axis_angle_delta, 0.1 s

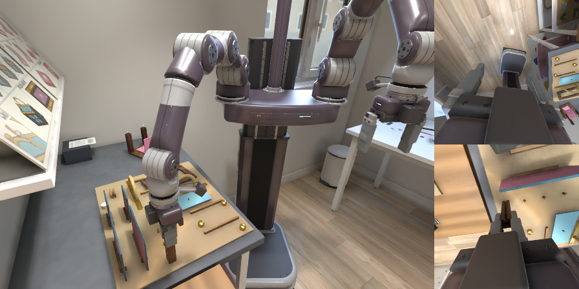R 504 -372 96, 0 -1 -100, -86 -51 0, 21. L 427 164 325, 0 0 -100, 0 -100 0, 94. Base. Camera 923 -259 578, -89 2 -45, 1 100 1

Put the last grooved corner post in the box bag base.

right position: 0.0 -0.1 1.5; gripper: 0.0
left position: 0.0 0.0 0.0; rotation: -0.54 -0.84 0.03 0.1
base: 0.0 0.0 0.0
